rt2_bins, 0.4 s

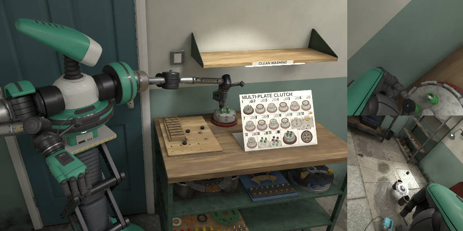R 486 -202 278, 13 2 -99, 97 21 13, 5, tips 15 32 125, 16 61 126, 7 43 74, -10 40 66, -21 39 59. L 108 871 104, -1 0 -100, 82 -57 0, 15, tips 16 -26 124, 15 -68 125, 6 -43 74, -10 -40 66, -22 -40 59. Base. Camera 1076 -389 801, -67 59 -44, 66 75 0

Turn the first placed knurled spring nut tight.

0 128 128 128 128 128 128 242 128 128 128 128 128 128 128 128 128 128 128 128 128 128 128 127 128 127 128 128 126 230 128 125 128 128 130 128 128 128 129 128 128 128 128 128 129 128 128 128
